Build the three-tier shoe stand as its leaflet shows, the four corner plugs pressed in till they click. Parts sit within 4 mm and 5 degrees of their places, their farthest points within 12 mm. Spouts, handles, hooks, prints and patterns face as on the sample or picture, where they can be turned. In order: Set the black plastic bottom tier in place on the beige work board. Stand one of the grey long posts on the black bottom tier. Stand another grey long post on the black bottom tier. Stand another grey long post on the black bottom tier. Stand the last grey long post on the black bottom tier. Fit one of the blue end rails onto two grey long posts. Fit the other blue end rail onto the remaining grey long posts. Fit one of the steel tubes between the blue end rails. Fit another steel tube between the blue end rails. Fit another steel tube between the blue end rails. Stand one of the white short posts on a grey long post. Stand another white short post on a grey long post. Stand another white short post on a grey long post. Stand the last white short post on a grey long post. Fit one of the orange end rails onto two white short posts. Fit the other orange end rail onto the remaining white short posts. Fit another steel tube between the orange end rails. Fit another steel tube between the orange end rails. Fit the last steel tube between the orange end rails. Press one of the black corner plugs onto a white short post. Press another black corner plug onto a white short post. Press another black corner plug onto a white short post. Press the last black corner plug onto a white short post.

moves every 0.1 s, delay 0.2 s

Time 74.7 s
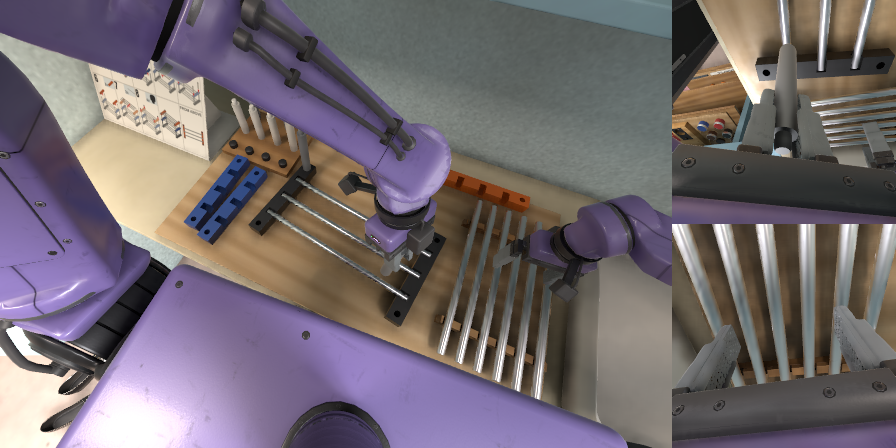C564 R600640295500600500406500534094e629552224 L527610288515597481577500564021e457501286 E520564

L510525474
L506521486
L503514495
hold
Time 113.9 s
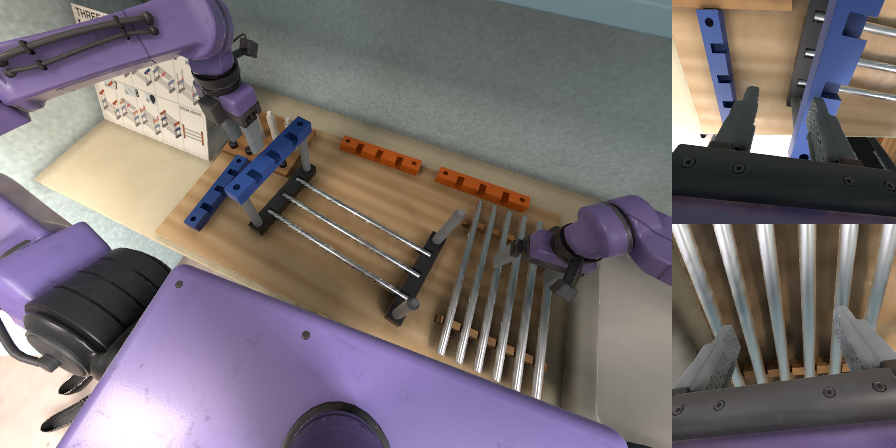C564 R599640295500600500406500534094e629552224 L451604352500600500583500444049e383553302 E520564

L452555502500493501500
L455558501500490501500
L460560500500489501500
L465559499500489501500
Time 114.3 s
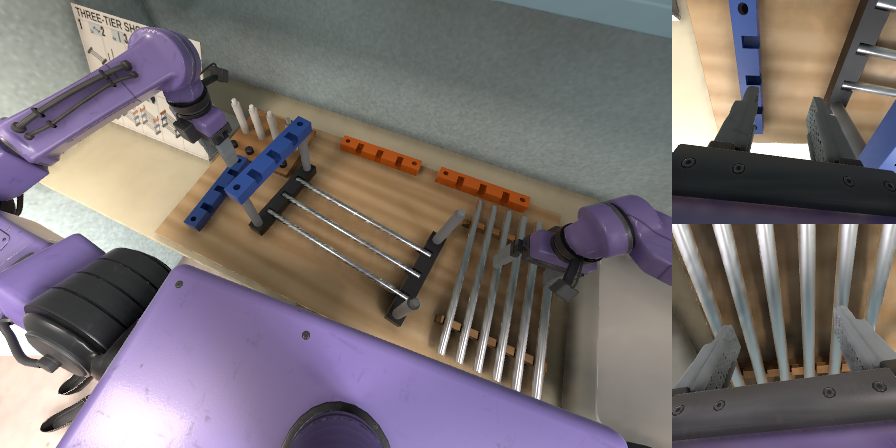C564 R600640295500600500406500534094e629552224 L433619354501600500584499446049e376574293 E520564

L475551499500491501500
L485539499
L493523499501497500500
L497511499
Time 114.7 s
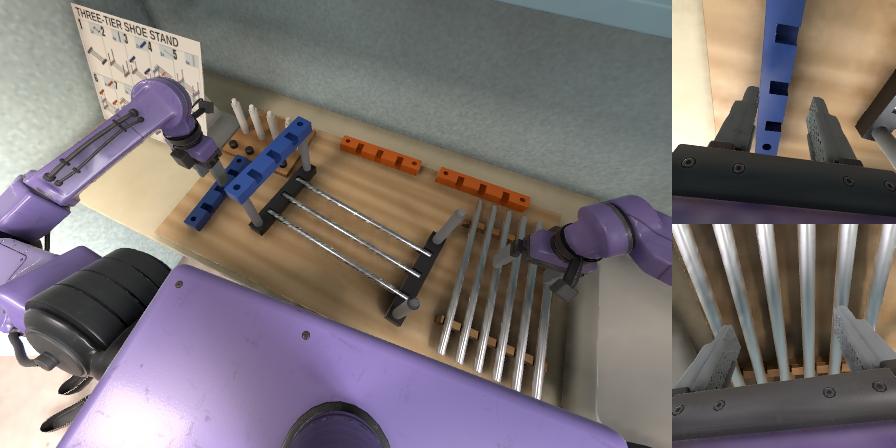C564 R600640295500600500406500534094e630552224 L422638354500600499590499456049e376588284 E520564

hold
hold
hold
L500506501
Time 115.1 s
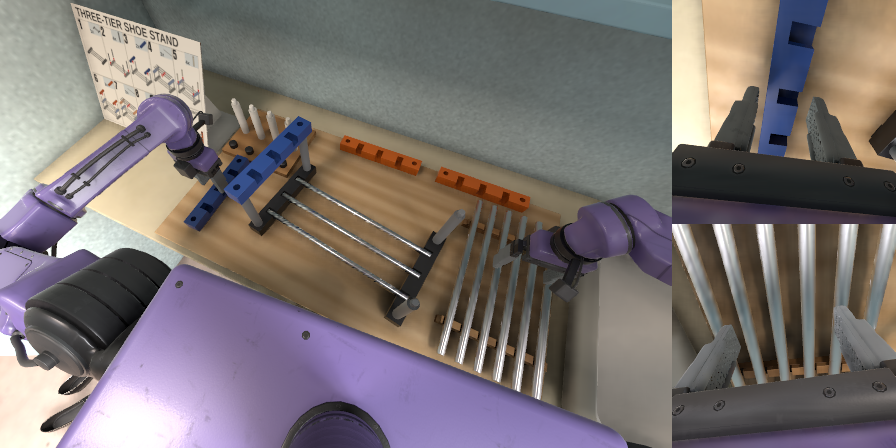C564 R600640295500600500406500534094e629552224 L420644354500600500591500459049e376591282 E520564

L500512501500501500500
L500518500
L500521500
L500520500
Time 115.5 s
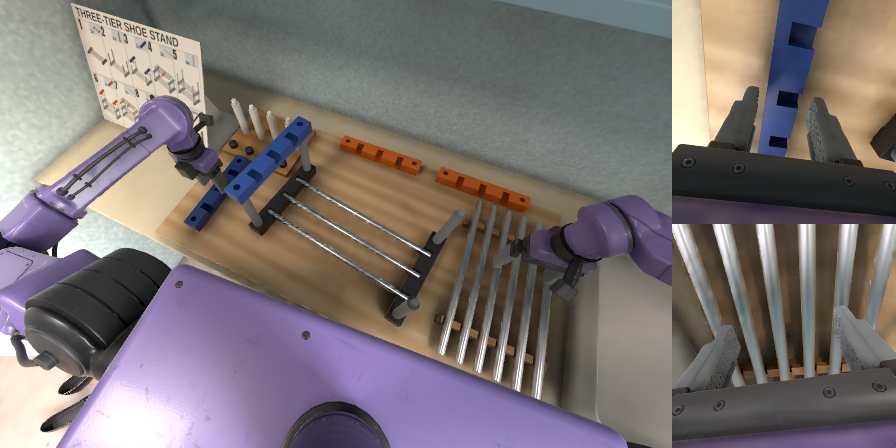C564 R599640295500600500406500534094e629552224 L420647354500600500591500458049e376592282 E520564

L500516500
L500510500
hold
hold
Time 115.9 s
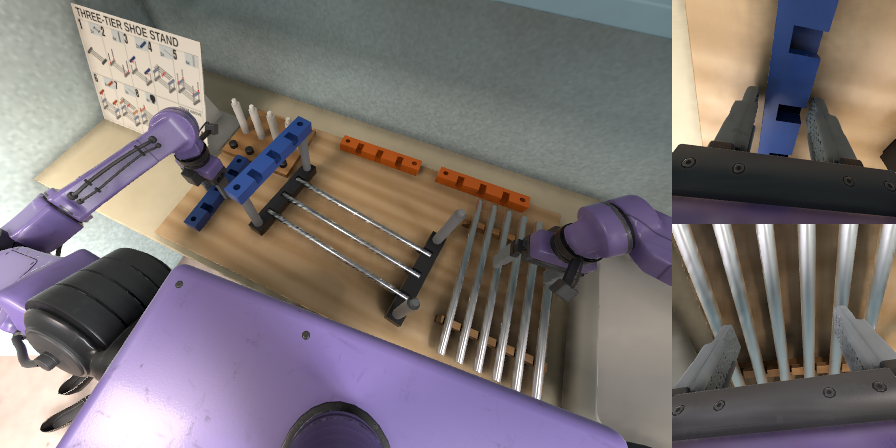C564 R600640295500600500406500534094e630552224 L420652354500600500591500458049e376592282 E520564

L500500500500500500460
L500500500500500500460
L500500500500500500460
L500500500500500500490
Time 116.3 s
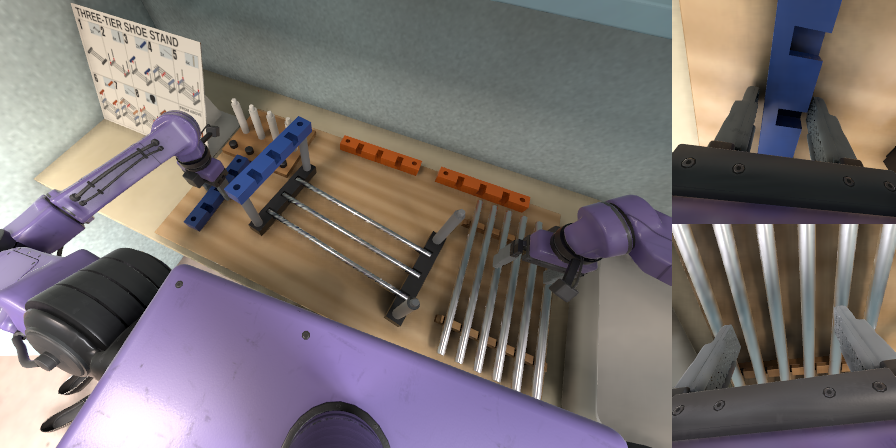C564 R600640295500600500406500534094e629552224 L420654354500600500591500458035e376592282 E520564

L500500500500500500490
L500500500500500500490
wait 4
L500493500
L500485500500499500500
L500470500500493500500e498493501
L501458499500487500500e497490501
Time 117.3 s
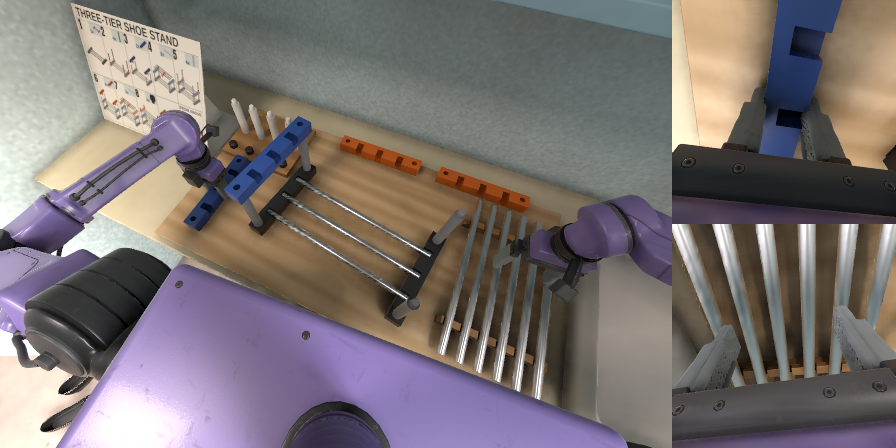C564 R600640295500600500406500534094e630552224 L420653354500600500591500458036e376592282 E520564

L501448499500481500500e497487503
L502445497499478501500e497484506
L503445496499476501500e497482507
L504448495499476500500
